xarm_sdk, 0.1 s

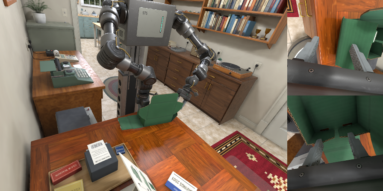R 387 -150 78, 0 0 -100, 99 -13 0, 55. L 428 134 87, 18 -52 -83, -18 -85 49, 69. Base. Camera 1027 -567 668, -72 47 -52, 48 87 13
right.set_servo_cartesian([387.1, -150.2, 77.7, 179.7, 0.1, 82.6])
right.set_gripper_position(424)
left.set_servo_cartesian([428.1, 134.3, 86.5, 149.4, -14.3, -3.7])
left.set_gripper_position(530)
base.move(0.0, 0.0, 0.0)

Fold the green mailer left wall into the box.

right.set_servo_cartesian([389.1, -151.4, 69.7, 180.1, 0.0, 82.4])
right.set_gripper_position(434)
left.set_servo_cartesian([426.7, 113.0, 93.4, 149.3, -14.9, -3.7])
left.set_gripper_position(576)
